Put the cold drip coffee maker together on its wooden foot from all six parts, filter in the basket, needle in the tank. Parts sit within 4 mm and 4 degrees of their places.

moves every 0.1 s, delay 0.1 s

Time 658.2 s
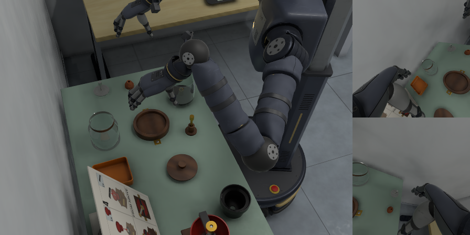C550 R463708516500600500400500504096t515488623i521606624m504606625r487607622l472604602e505680592 L485699430500600500600500496096t515512623i521394624m504394625r487393622l472396602e555703388

hold
B500500505
B500500518
L501500499 B500500535
B500500550
R501499497 B500500560
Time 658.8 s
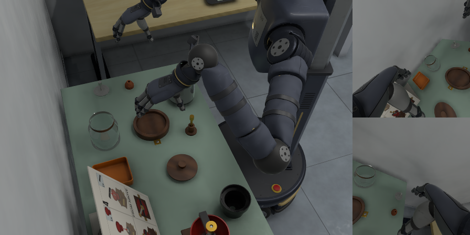C550 R464708503500600500400500494096t515488623i521606624m504606625r487607622l472604602e499680583 L494699419500600500600500506096t515512623i521394624m504394625r487393622l472396602e568702384

L501500499 B500500565
B500500564
B500500559
B500500550
B500500536
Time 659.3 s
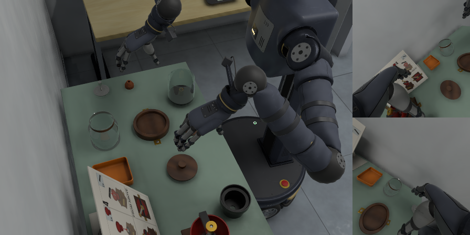C550 R472708472500600500404500472096t515488623i521606624m504606625r487607622l472604602e487680557 L521699397500600500596500528096t515512623i521394624m504394625r487393622l472396602e601702380

B500500519
R499500502 L499499502
R499500503 L498499502
hold
L500500500
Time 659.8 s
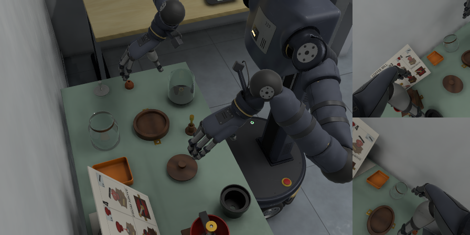C550 R473708468500600500405500468096t515488623i521606624m504606625r487607622l472604602e486680553 L524699394500600500595500532096t515512623i521394624m504394625r487393622l472396602e605702380

hold
R500500500
hold
hold
hold
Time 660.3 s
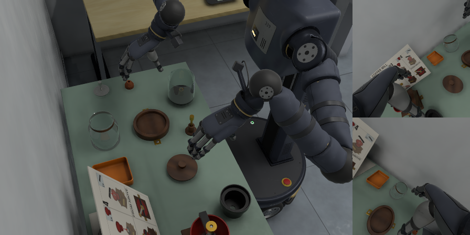C550 R473708468500600500405500468096t515488623i521606624m504606625r487607622l472604602e486680554 L524699394500600500595500532096t515512623i521394624m504394625r487393622l472396602e605702380

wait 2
Ri501500500r500492501l500499501
Ri502500500m501500500r500462496l502480507
Rm502500500r502437471l505448498
Ri502500500m502500500r502447450l507438471
Rr502474451l505459452
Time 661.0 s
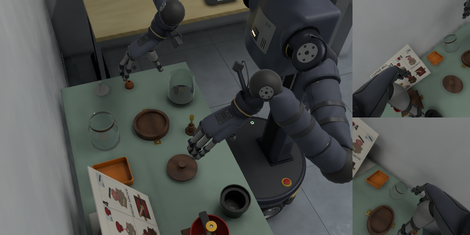C550 R473708468500600500405500468096t515488623i523605624m506606625r489544594l477552600e486680554 L524699394500600500595500532096t515512623i521394624m504394625r487393622l472396602e605702380

Rr501495473l502486462
Rl500500482
hold
R497502505t500508501i500489501m500492500r500501498 L494501504e497498499
R492507515500500501500t500512501i500485501m500488500 L483504511500501500500e484498500
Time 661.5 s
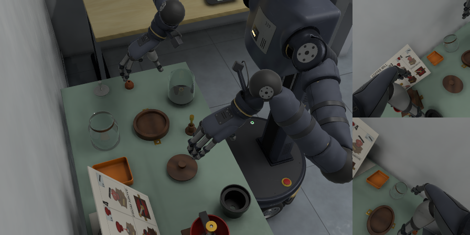C550 R473708468500600500405500468096t515489624i524602625m506605625r490540567l478539560e486681554 L523700395500600500595500532096t515512623i521394624m504394625r487393622l472396602e604702380

R485513526499500502500t500512501i500487500m500488500 L471508519500503500500e470506502
R480517534499500502500t500512500i500489500m500488500 L462510526500504500500e457513506
R478520539499500502500t500513500i500488500m500488500 L458511529500503500500
R478519539499500502500t500513500i500488500m500488500 L457512529500503500500
R479519539499500502500t500512500i500488500m500488500 L457512529500504501500
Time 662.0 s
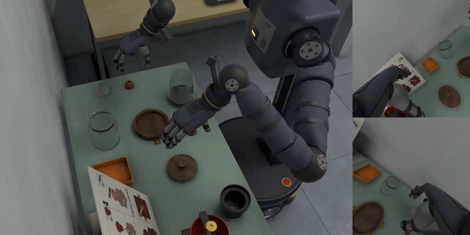C550 R463716485496600499405496468061t515508624i524582626m506586625r490541566l478539560e484686570 L505704407501600500596499527096t515512623i521394624m504394625r487393622l472396602e586706382

R478519539499500503500t500511500i500493500m500488500 L458512528500504501500
R478519540t500510500i500495500m500490500 L458512528499504501500
R478520540500500502500t500502500i500496500m500495500 L457512529499504501500
R478520539499500503500t500503500m500497500 L457512529500504500500
R478519539499500503500l501501499 L457512528500503500500
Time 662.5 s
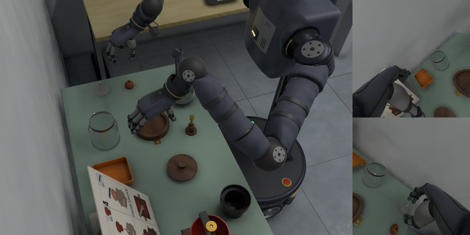C550 R449728508491600497406490468035t515521624i524571625m506571625r490541566l478539560e490693597 L479712424501600500598499518096t515512623i521394624m504394625r487393622l472396602e559710395

R478519539499500502500t501510498i499495499m500495498r500500498l501501498 L458512528500503501500
R479518537499500502500t500501500i499500500m501500500r500499500l501500500 L458512528500504501500
R482516532500500502500i500501500m500501500r500500501 L457512528500504501500
R487512525500500502500m500502501r500500501l500500501 L457512528500503501500
R492507515 L457512528501503501500
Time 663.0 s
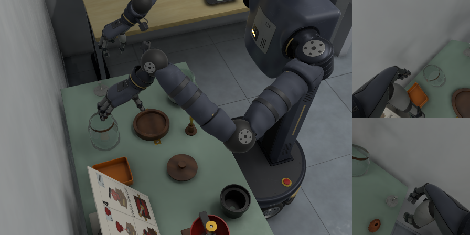C550 R439737526488599496406487468031t515524624i523570625m506570625r490540566l479539560e497696611 L457718438501600500599499512096t515512623i521394624m504394625r487393622l472396602e544710407

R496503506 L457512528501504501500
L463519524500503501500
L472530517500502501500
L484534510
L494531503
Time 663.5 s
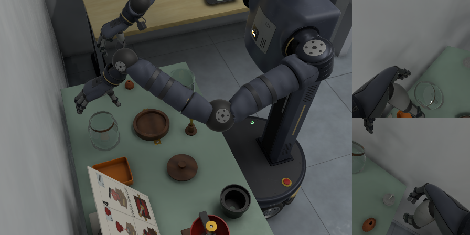C550 R438738529487599496406486468032t515523624i524570625m506570625r490540566l479539560e499697613 L438729451501600500600499506096t515512623i521394624m504394625r487393622l472396602e532708424

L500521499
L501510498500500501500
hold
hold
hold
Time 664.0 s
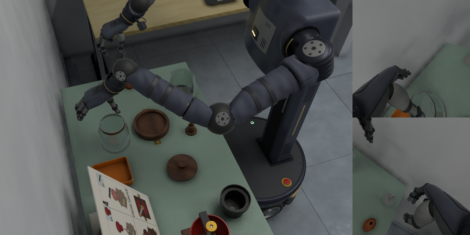C550 R438738528487599496406486468032t515523624i524570625m506570625r490540566l479539560e499697613 L437737452500600500600500506096t515512623i521394624m504394625r487393622l472396602e533713425

hold
hold
hold
L511495497500502500500
L523489493500504500500e513503479
L531487490500506500500e518504473
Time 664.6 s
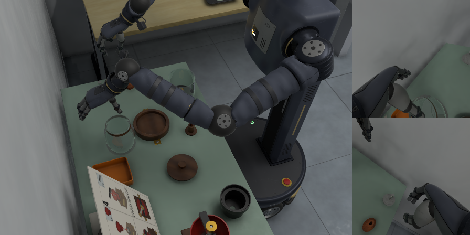C550 R437738529487599496406486468032t515523624i524570625m506570625r490540566l479539560e499697613 L442735450500600500600500503096t515512623i521394624m504394625r487393622l472396602e536714421

L532490490500506500500e519506475
L521504494e515509485
L507515498
L501513500501501499500
L500505500
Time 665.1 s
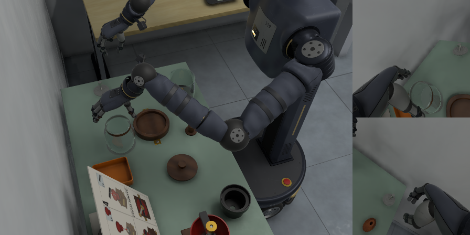C550 R438738528487599496406486468032t515523624i524570625m506570625r490540566l479539560e499697613 L451737448500600500600500497096t515512623i521394624m504394625r487393622l472396602e542718414

hold
hold
hold
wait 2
L501508499
L502516499
